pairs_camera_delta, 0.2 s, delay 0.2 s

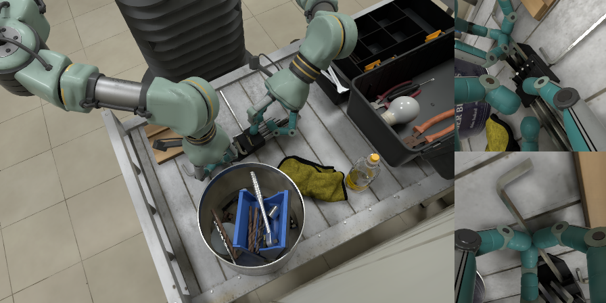R -29 27 706, 13 42 90, 44 -84 32, 1, tips 0 -8 133, 11 5 132, -5 2 133. L 62 -49 693, -56 69 46, -22 -66 72, 10, tips 0 -1 146, 16 -10 108, -16 -10 109. Base. Camera 643, -12 -43 -90

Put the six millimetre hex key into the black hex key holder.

R: position x=+15 y=-8 z=+3 rotation rx=+0.1 ry=-0.1 rz=+0.0 grip=-1 thumb thumb_x=+0 thumb_y=+4 thumb_z=-5 index index_x=-10 index_y=-4 index_z=-7 middle middle_x=+7 middle_y=-3 middle_z=-8 | L: position x=+0 y=+2 z=+12 rotation rx=+1.2 ry=+0.1 rz=-0.2 grip=+16 thumb thumb_x=+0 thumb_y=+25 thumb_z=+9 index index_x=+0 index_y=-1 index_z=+0 middle middle_x=+0 middle_y=+0 middle_z=+0 | base forward=+0 left=+0 turn_left=+0.0
